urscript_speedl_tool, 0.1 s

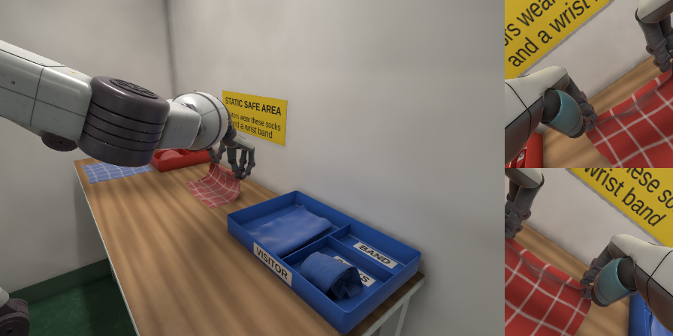R -41 386 948, -1 100 0, 76 1 65, 0, tips 22 48 153, 32 64 155, 5 58 153. L -150 383 1098, -1 100 0, -85 -1 -53, 0, tips 20 -50 153, 30 -59 154, 5 -62 154. Base. Camera 477, 0 36 93, 100 -1 0

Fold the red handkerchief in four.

speedl(in_tool([0.000, 0.000, 0.000, 0.00, 0.00, 0.00]), a=5) # right
rq_move(255) # right
set_thumb([0.000, 0.000, 0.000]) # right
set_index([0.000, 0.000, 0.000]) # right
set_middle([0.000, 0.000, 0.000]) # right
speedl(in_tool([0.000, 0.000, 0.000, 0.00, 0.00, 0.00]), a=5) # left
rq_move(255) # left
set_thumb([0.000, 0.000, 0.000]) # left
set_index([0.000, 0.000, 0.000]) # left
set_middle([0.000, 0.000, 0.000]) # left
set_base([0.000, 0.000, 0.00])
